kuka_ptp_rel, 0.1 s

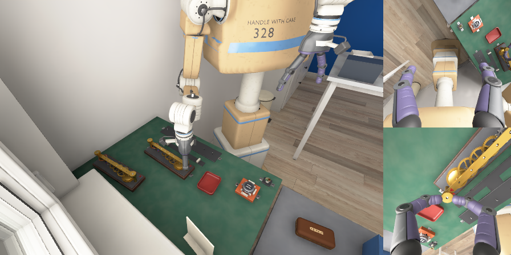R joints -10 4 16 112 26 -105 155, 241 -404 896, -1 0 -100, -96 27 1, 17, tips 0 -17 130, 0 17 131. L joints 118 -15 -94 90 -79 27 -73, 283 -29 1191, 0 0 -100, 0 -100 0, 126, tips 0 75 146, 0 -74 147. Torso joints 672. Base. Camera 679 -502 1448, -74 21 -64, 29 96 -2

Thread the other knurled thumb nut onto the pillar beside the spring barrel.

R: PTP_REL {A1 0.14, A2 -1.01, A3 1.24, A4 -0.10, A5 -2.03, A6 0.58, A7 -7.00}
R: GRIP(23.8)
R: SET_thumb({thumb_x 0.0, thumb_y -2.0, thumb_z -0.1})
R: SET_index({index_x 0.0, index_y 2.2, index_z -0.2})
